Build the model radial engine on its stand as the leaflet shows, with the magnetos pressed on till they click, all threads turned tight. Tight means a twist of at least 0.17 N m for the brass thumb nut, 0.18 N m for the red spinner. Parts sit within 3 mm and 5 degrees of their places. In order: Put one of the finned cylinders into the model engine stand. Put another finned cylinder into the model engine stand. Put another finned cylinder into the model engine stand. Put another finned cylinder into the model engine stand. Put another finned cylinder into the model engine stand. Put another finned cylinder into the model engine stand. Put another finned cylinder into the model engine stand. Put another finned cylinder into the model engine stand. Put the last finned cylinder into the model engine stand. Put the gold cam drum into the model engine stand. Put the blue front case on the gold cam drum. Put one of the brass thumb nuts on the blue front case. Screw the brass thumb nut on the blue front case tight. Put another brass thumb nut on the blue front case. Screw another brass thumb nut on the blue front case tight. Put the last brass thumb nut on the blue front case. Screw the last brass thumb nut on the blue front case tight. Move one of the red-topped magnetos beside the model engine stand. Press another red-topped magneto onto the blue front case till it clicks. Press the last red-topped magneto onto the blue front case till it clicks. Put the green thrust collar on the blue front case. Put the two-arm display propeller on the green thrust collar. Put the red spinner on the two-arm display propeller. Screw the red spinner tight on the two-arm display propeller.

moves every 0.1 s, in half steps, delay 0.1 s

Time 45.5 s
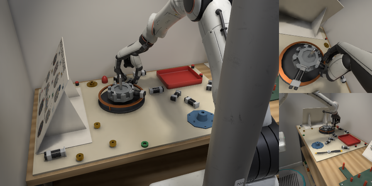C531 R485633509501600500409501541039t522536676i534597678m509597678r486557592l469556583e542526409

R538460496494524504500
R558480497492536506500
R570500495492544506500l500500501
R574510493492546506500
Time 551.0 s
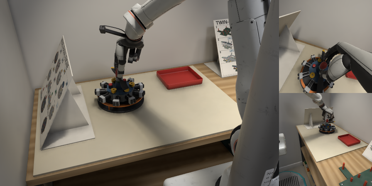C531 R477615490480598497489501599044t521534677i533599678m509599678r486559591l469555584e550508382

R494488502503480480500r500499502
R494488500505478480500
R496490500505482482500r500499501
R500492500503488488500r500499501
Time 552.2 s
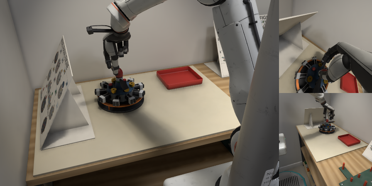C531 R470613496501600498469502595049t522529677i533599678m509599678r486557594l470555585e543513389

R532498542t498507499
R549498520t494506499
R554500495t493501500
R540498468t496497500
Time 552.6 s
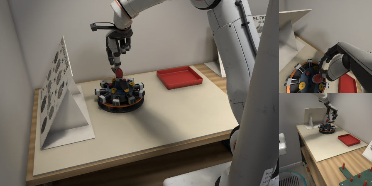C531 R474613504501600498469502595039t523538676i533599678m509599678r486557594l470555585e543515393

R524500455t497494501
R496498454t500494501
R476500461t502494501
R461500478500500500500t505495501
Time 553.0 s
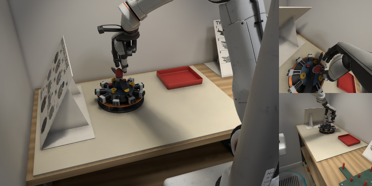C531 R478613497500600499469501595041t516536676i533599678m509599678r486557594l470555585e547510387

R456500500t507498501
R465500524t508502500
R478500539t506506500
R506500544t502508499
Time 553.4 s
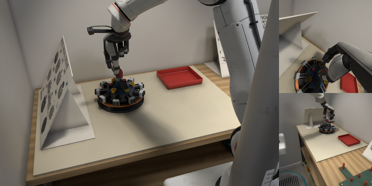C531 R470613496501600499469502595052t522526678i533599678m509599678r486557594l470555585e543513389

R530498539t499508499
R547496518t495506499
R554498495t492502499
R541498470t493497500
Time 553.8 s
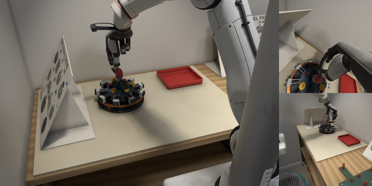C531 R473613504501600498469502595039t527539676i533599678m509599678r486557594l470555585e543515393

R526502455t493492501
R498500452t497490502
R476500457t500491502
R459500478t503492502
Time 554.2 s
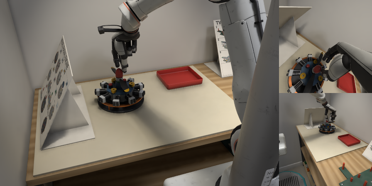C531 R478613497500600499469501595040t516538675i533599678m509599678r486557594l470555585e547510387

R454502500t506496501
R467500524t506501500
R480498539t506505500
R506498544t503509499
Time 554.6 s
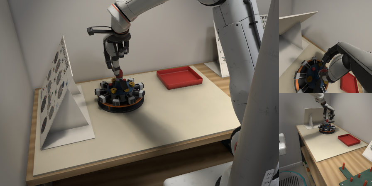C531 R470613496501600499469502595053t520524678i533599678m509599678r486557594l470555585e543513389

R530500541t500511499
R549500520t495510499
R556500497t491505499
R543498470t491499500
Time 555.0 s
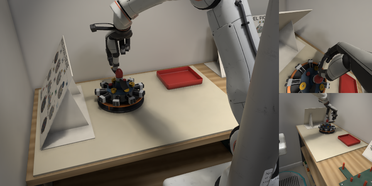C531 R473613504501600498469502595039t528539676i533599678m509599678r486557594l470555585e543515393

R524500455t492493501
R496500452t495491501
R480500459t499491501
R481500475t503491502
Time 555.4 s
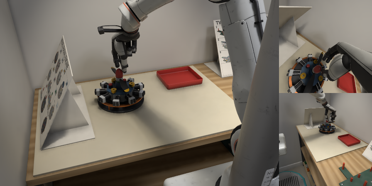C531 R478613497500600499469501595038t515540675i533599678m509599678r486557594l470555585e547510387

Rt506495501
Rt505498501
R504498498t504500500
Rt503501500
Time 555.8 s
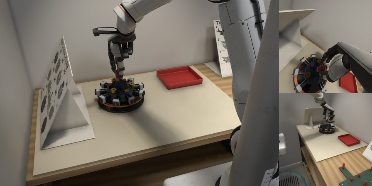C531 R476613494501600499469501595048t519530677i533599678m509599678r486557594l470555585e546510386

Rt501503500
R492496500t500503500
R472496505
R463498516t500503499
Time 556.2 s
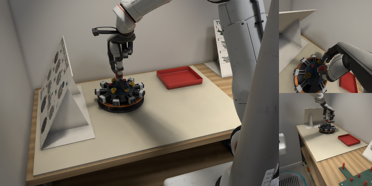C531 R474613494501600499469501595047t521530677i533599678m509599678r486557594l470555585e546510386

R470498533t501506499
R492498544t501508499
R520498545t499509499
R541498532t496507499
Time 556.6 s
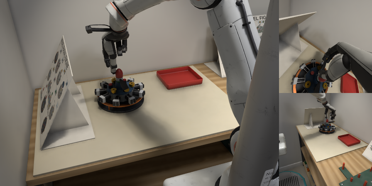C531 R469613501501600498469502595045t526533677i533599678m509599678r486557594l470555585e541514392

R554500507t493502499
R545498480t497499500
R532498459t498495500
R508498454t500495501
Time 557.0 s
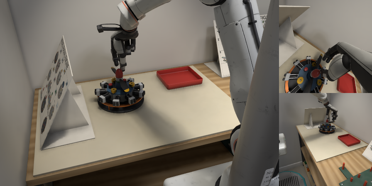C531 R478613501500600499469501595039t520539676i533599678m509599678r486557594l470555585e545513391

R484500455t502494501
R465500470t503494501
R454500490t506496501
R459500514t506499501
